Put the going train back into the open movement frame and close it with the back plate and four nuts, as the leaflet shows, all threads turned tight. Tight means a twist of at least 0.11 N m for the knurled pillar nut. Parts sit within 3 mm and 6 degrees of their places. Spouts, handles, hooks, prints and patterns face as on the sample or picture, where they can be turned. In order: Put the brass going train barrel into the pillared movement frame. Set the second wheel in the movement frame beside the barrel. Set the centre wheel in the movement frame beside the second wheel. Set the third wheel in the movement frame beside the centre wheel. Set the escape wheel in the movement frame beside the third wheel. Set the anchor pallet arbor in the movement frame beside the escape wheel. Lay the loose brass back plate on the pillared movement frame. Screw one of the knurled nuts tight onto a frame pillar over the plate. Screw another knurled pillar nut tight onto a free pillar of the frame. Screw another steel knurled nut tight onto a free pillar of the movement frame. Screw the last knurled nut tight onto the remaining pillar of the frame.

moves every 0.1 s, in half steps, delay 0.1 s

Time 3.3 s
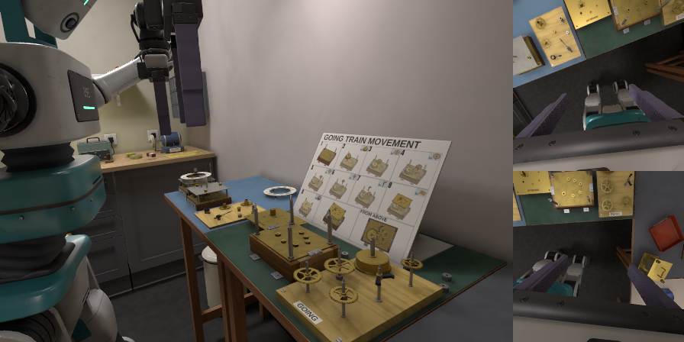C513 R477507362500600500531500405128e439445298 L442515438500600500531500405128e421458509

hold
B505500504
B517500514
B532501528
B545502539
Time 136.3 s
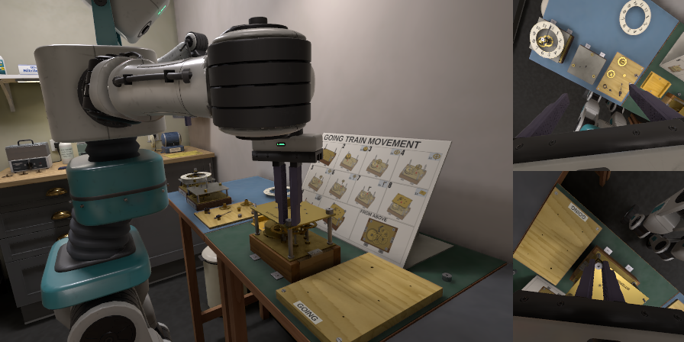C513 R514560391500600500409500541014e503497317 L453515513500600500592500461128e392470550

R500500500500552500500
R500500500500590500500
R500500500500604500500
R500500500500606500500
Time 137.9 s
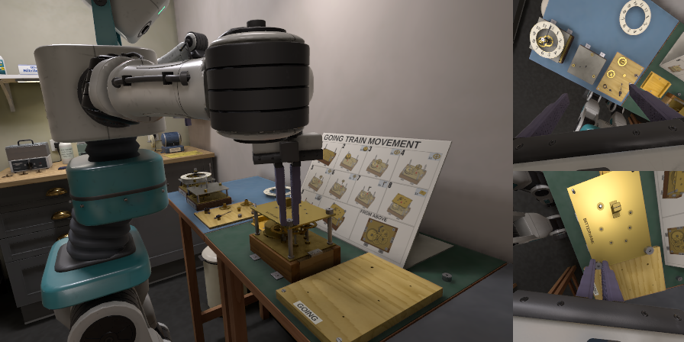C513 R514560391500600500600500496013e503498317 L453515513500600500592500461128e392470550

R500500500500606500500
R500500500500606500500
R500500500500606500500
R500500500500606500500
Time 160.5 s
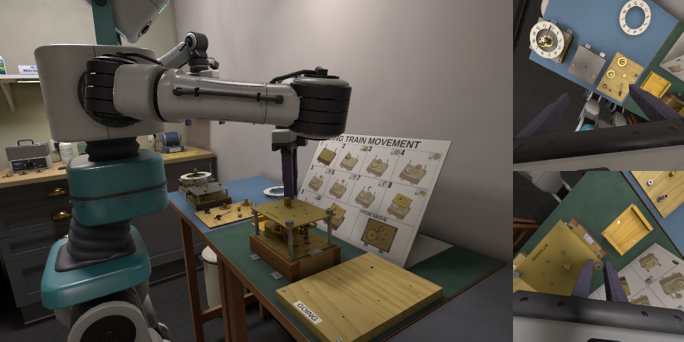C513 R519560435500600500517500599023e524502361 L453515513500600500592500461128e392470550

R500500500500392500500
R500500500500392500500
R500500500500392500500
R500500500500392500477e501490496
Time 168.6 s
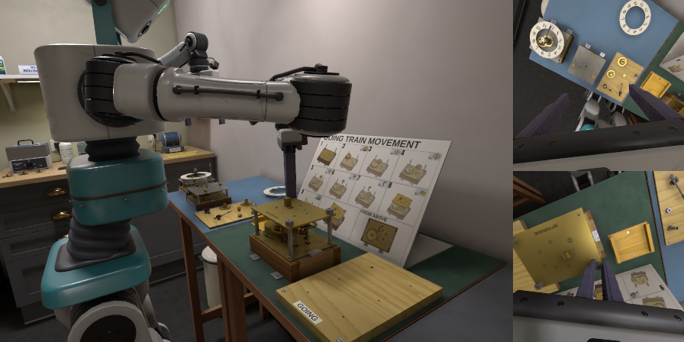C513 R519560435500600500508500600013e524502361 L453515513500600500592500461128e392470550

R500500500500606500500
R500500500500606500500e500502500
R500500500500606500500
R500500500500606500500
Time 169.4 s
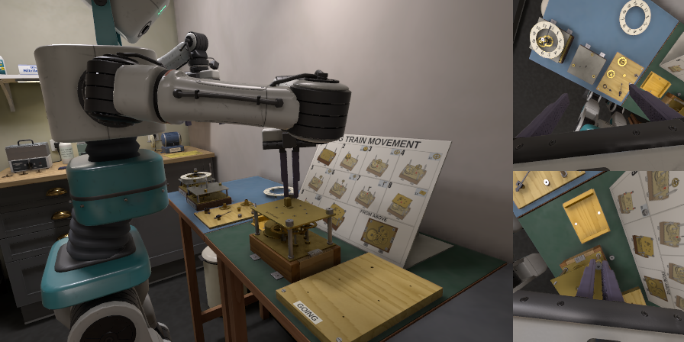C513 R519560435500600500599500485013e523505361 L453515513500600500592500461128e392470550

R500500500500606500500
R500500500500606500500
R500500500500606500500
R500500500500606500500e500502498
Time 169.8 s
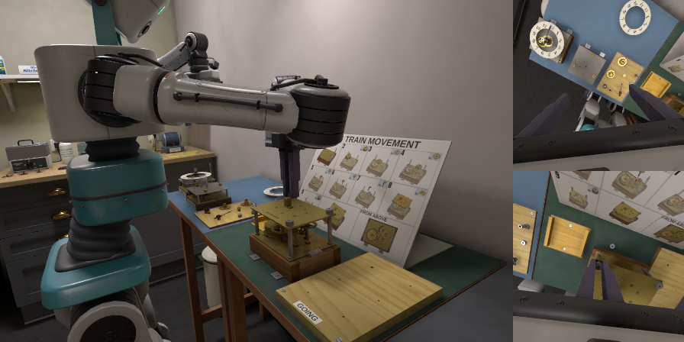C513 R519560435500600500557500418013e523506362 L453515513500600500592500461128e392470550

R500500500500606500500
R500500500500608500500
R500500500500608500500
R500500500500606500500
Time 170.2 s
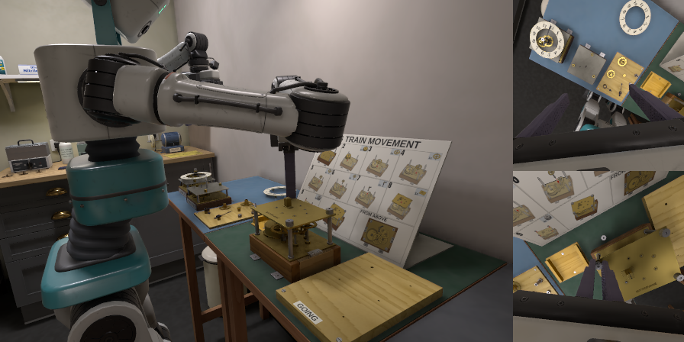C513 R519560435500600500478500402013e523508362 L453515513500600500592500461128e392470550

R500500500500606500510e500502500
R500500500500606500509
R500500500500600500500
R500500500500562500500
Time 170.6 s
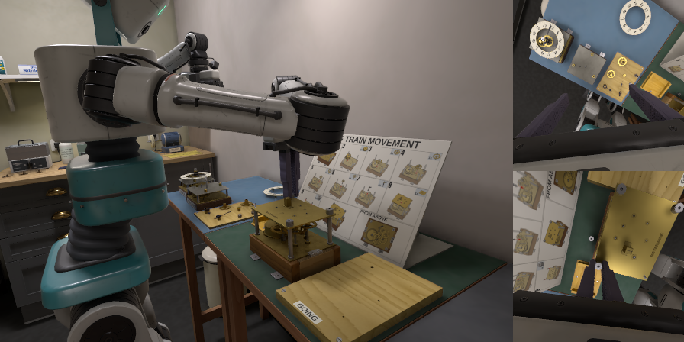C513 R519560435500600500415500448014e523509362 L453515513500600500592500461128e392470550

hold
R500500500500502500500
hold
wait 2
R500500500500454500500
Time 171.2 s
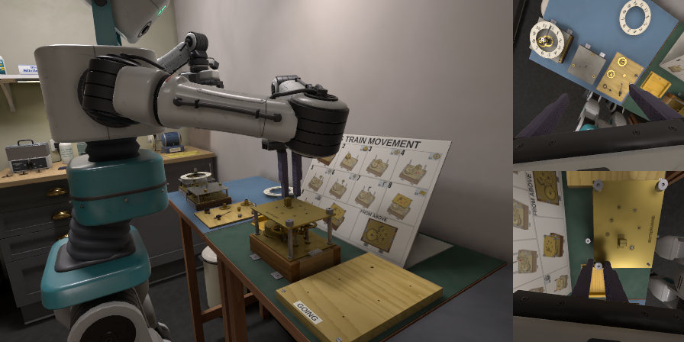C513 R519560435500600500407500464022e523510362 L453515513500600500592500461128e392470550

R500500500500408500500
R500500500500394500500
R500500500500392500500e502488500
R500500500500392500500
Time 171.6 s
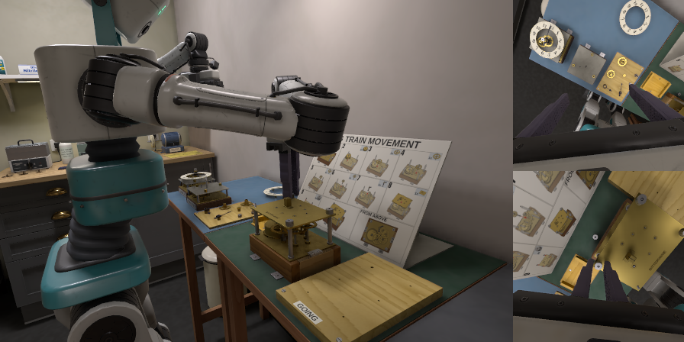C513 R519560435500600500448500415022e523509362 L453515513500600500592500461128e392470550

R500500500500392500500
R500500500500392500500
R500500500500392500500
R500500500500392500500e502490500
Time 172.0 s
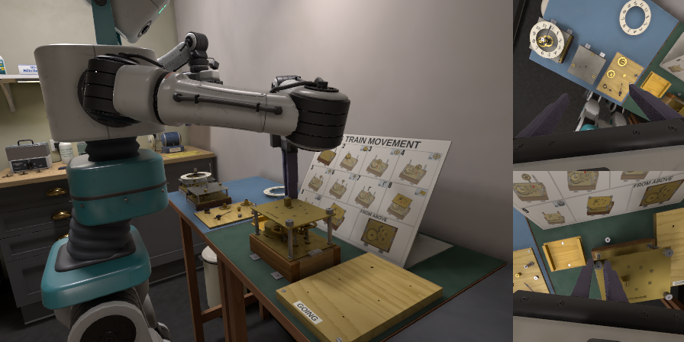C513 R519560435500600500528500404022e523507362 L453515513500600500592500461128e392470550

R500500500500392500500
R500500500500392500500
R500500500500392500500
R500500500500394500500e502488498
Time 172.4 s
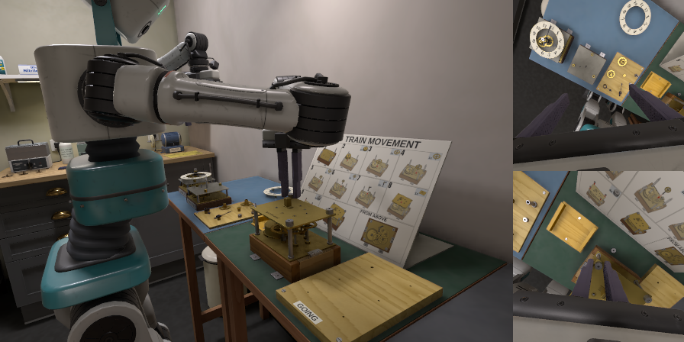C513 R519560435500600500590500455022e523506362 L453515513500600500592500461128e392470550

R500500500500394500500
R500500500500392500500
R500500500500392500500
R500500500502392500500
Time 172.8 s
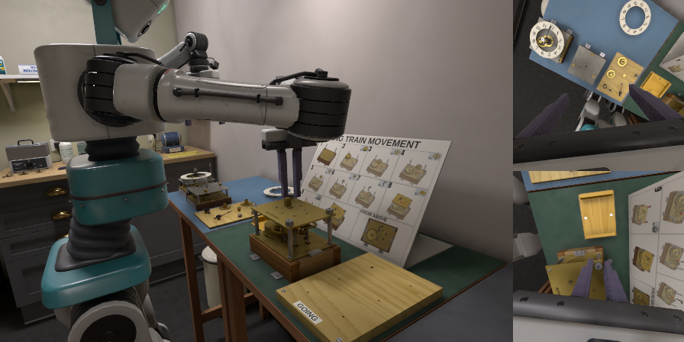C513 R519560435500600500594500535022e524504361 L453515513500600500592500461128e392470550

R500500500502392500500
R500500498500392500500
R500500500500392500500e502488500
R500500500500392500500
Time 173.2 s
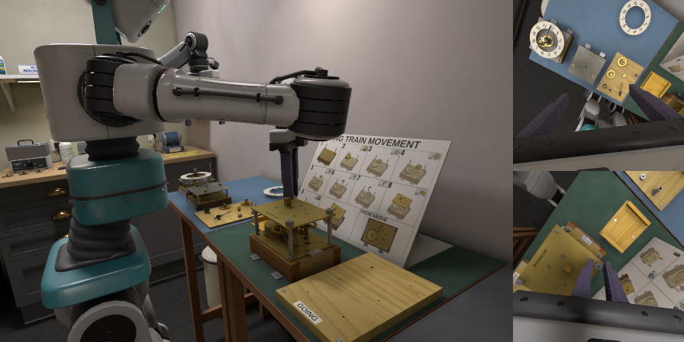C513 R519560435500600500537500593022e524504361 L453515513500600500592500461128e392470550

R502498500500392500500
R500500500500392500500
R500500500502392500500
R500500500502392500500
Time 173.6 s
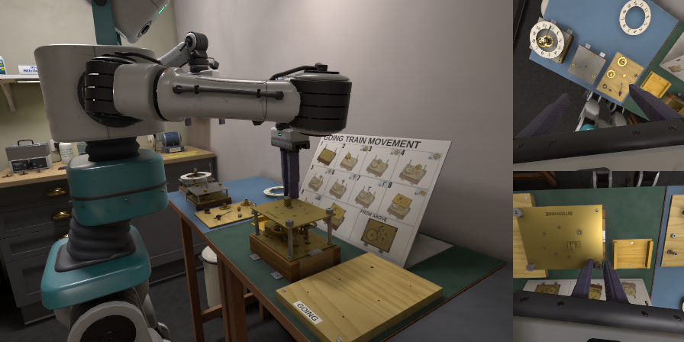C513 R519560435500600500457500590022e524502361 L453515513500600500592500461128e392470550

R500500500500392500478
R500500500500392500500e502488498
R500500500500402500500
R500500500500446500500
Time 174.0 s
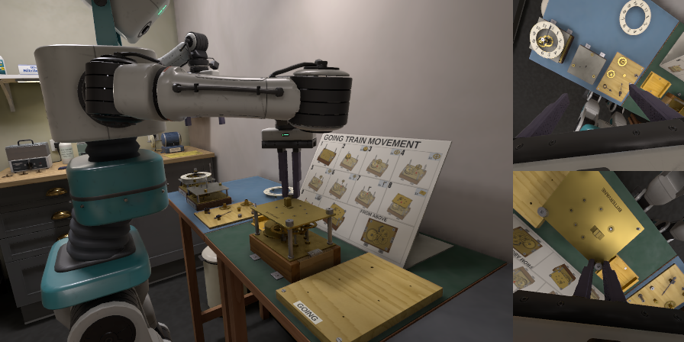C513 R519560435500600500405500530013e524501361 L453515513500600500592500461128e392470550

R500500500500500500500
R500500500500552500500
R500500500500590500500
R500500500500604500500
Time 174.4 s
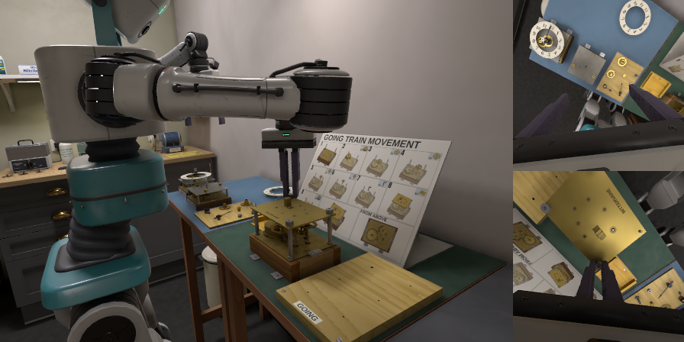C513 R519560435500600500409500542013e524501361 L453515513500600500592500461128e392470550

R500500500500606500500
R500500500500606500500
R500500500500606500500e500498500
R500500500500608500500
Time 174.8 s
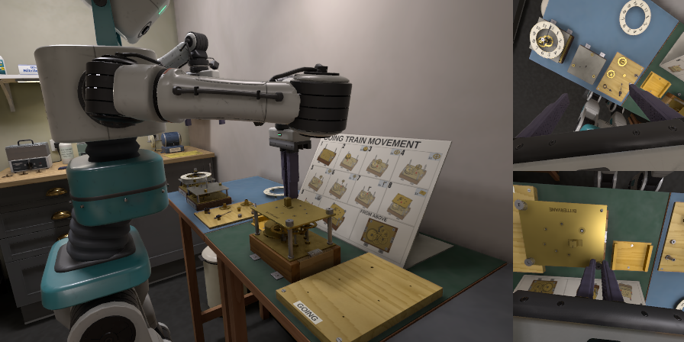C513 R519560435500600500468500595013e524502361 L453515513500600500592500461128e392470550

R500500500500608500500
R500500500500606500500
R500500500500606500500
R500500500500606500500
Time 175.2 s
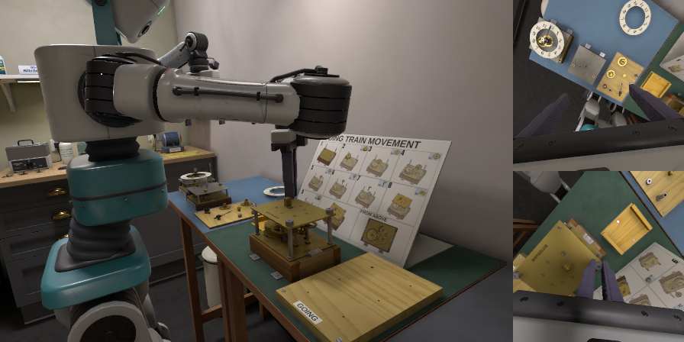C513 R519560435500600500547500588013e524503361 L453515513500600500592500461128e392470550

R500500500500606500500e500500500
R500500500500606500500
R500500500500608500500
R500500500500608500500
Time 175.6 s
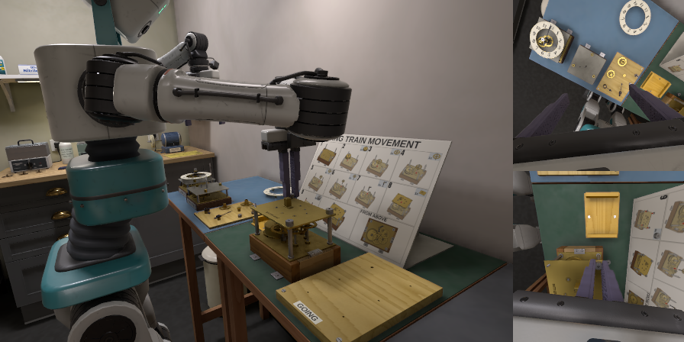C513 R519560435500600500597500526013e524504361 L453515513500600500592500461128e392470550

R500500500500606500500
R500500500500606500500e500502500
R500500500500606500500
R500500500500606500500
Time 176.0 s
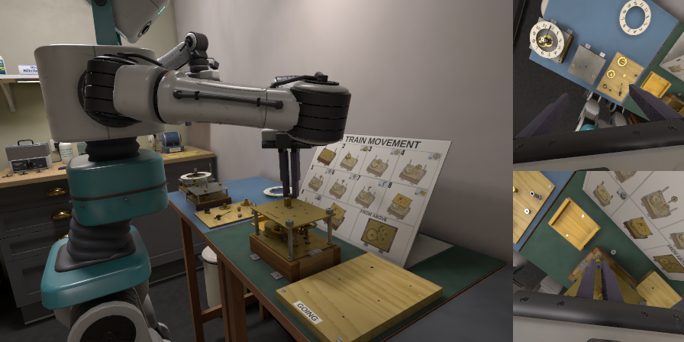C513 R519560435500600500585500447013e523505362 L453515513500600500592500461128e392470550

R500500500500606500500
R500500500500608500500
R500500500500608500500e500502498
R500500500500606500500
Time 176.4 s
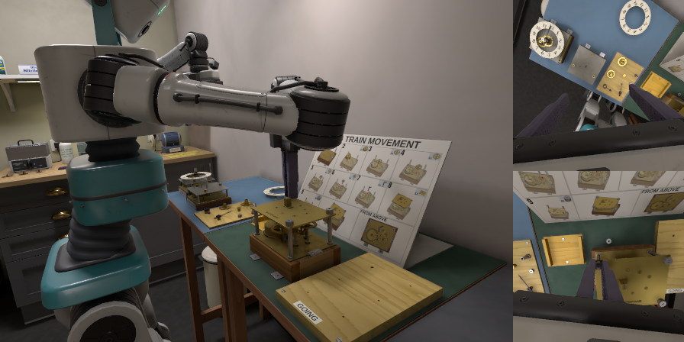C513 R519560435500600500519500402013e523507362 L453515513500600500592500461128e392470550

R500500500500606500500
R500500500500606500500
R500500500500606500510
R500500500500606500509e500504498
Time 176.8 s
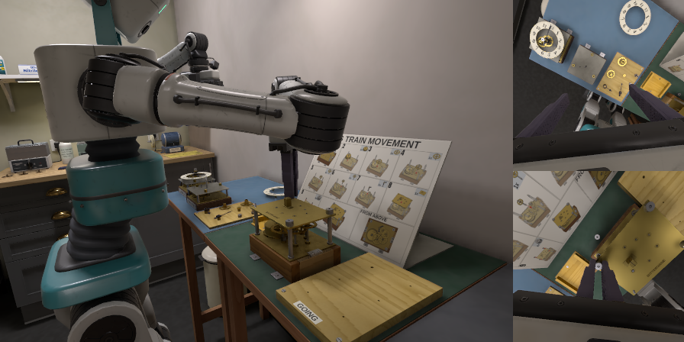C513 R519560435500600500442500419013e523508362 L453515513500600500592500461128e392470550

R500500500500600500500
R500500500500562500500
hold
R500500500500502500500
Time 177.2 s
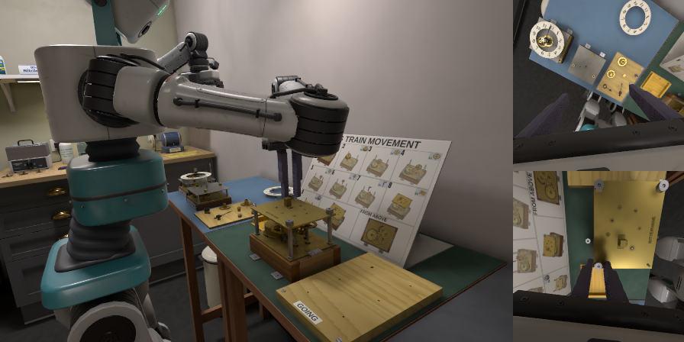C513 R519560435500600500407500464022e523510362 L453515513500600500592500461128e392470550

hold
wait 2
R500500500500454500500
R500500500500408500500
R500500500500394500500
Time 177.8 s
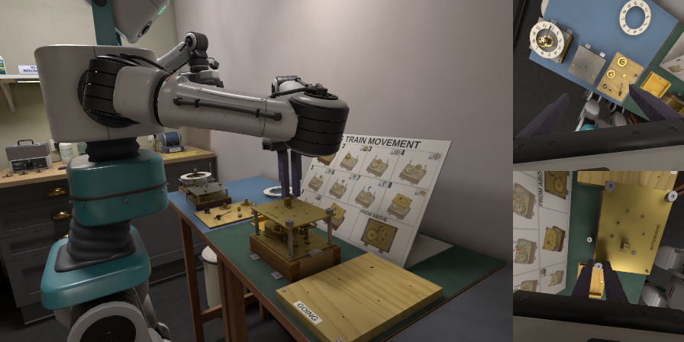C513 R519560435500600500418500443022e523509362 L453515513500600500592500461128e392470550

R500500500500394500500
R500500500500392500500e503486493
R500500500500392500500
R500498500500392500500
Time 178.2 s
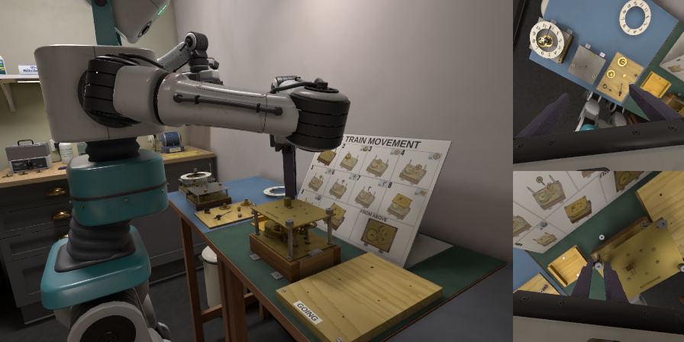C513 R519560435500600500486500401022e523507362 L453515513500600500592500461128e392470550

R500500500500392500500
R500500500500392500500
R500500500500392500500
R500500500500392500500
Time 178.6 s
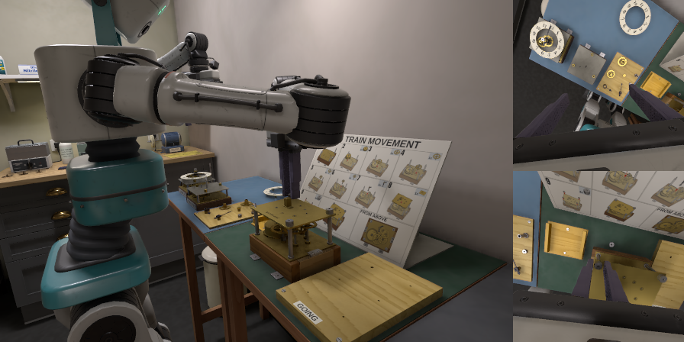C513 R519560435500600500564500423022e523506362 L453515513500600500592500461128e392470550

R500500500500392500500e502488498
R500500500500392500500
R500500500500392500500
R500500500500392500500
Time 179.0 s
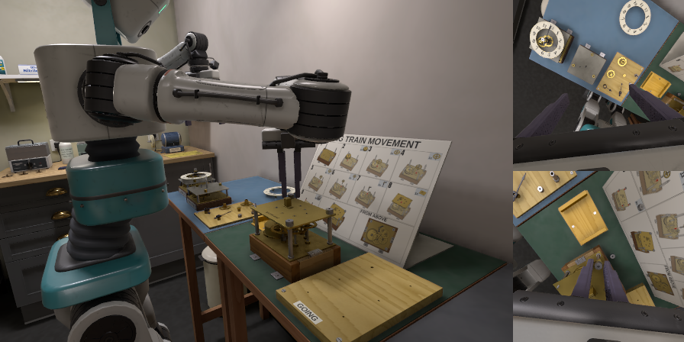C513 R519560435500600500600500495022e523504361 L453515513500600500592500461128e392470550

R500500500500392500500
R500500500500394500500
R500500500500394500500e502490498
R500500500500392500500
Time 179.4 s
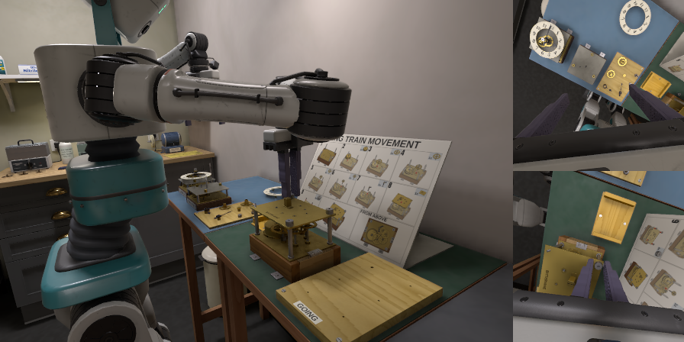C513 R519560435500600500572500570022e524504361 L453515513500600500592500461128e392470550

R502500500500392500500
R500500500500392500500
R500500500502392500500
R500500500502392500500
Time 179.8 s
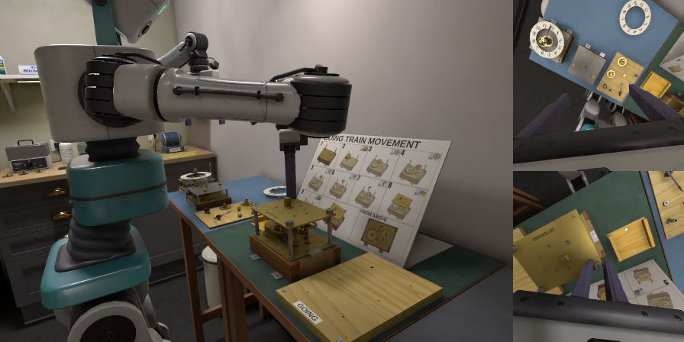C513 R519560435500600500497500600022e524503361 L453515513500600500592500461128e392470550

R500500498500392500500e501488496
R500500500500392500500
R500500500500392500478
R500500500500392500500
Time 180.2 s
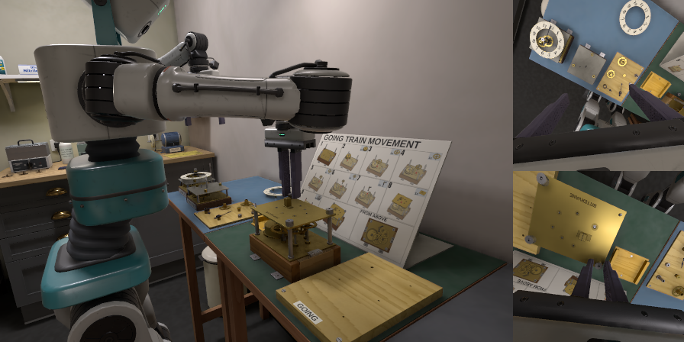C513 R519560435500600500424500565022e524501361 L453515513500600500592500461128e392470550

R500500500500400500500
R500500500500446500500
R500500500500500500500
R500500500500552500500
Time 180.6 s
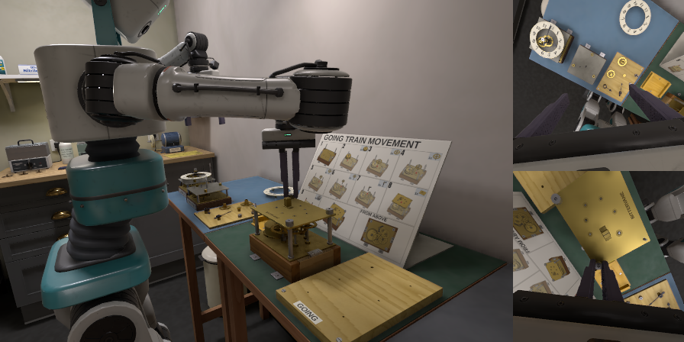C513 R519560435500600500401500517013e524501361 L453515513500600500592500461128e392470550

R500500500500590500500
R500500500500604500500e500498500
R500500500500606500500
R500500500500606500500
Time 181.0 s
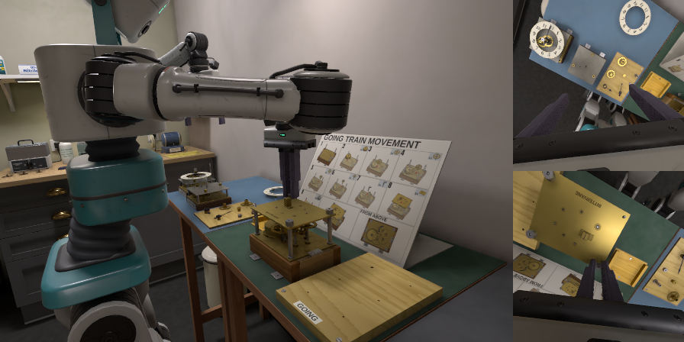C513 R519560435500600500433500574013e524501361 L453515513500600500592500461128e392470550

R500500500500606500500
R500500500500606500500
R500500500500604500500
R500500500500604500500e500498502
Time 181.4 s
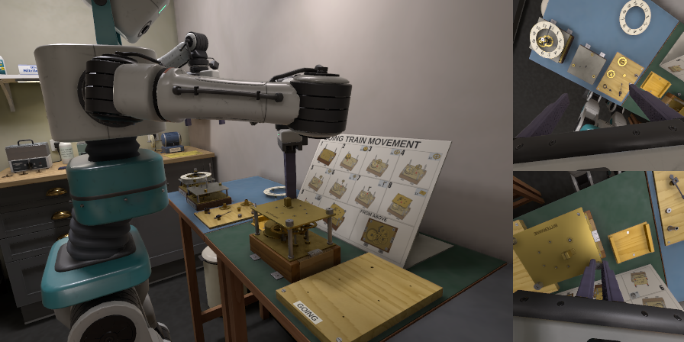C513 R519560435500600500508500600013e524503361 L453515513500600500592500461128e392470550

R500500500500606500500
R500500500500606500500
R500500500500606500500
R500500500500606500500
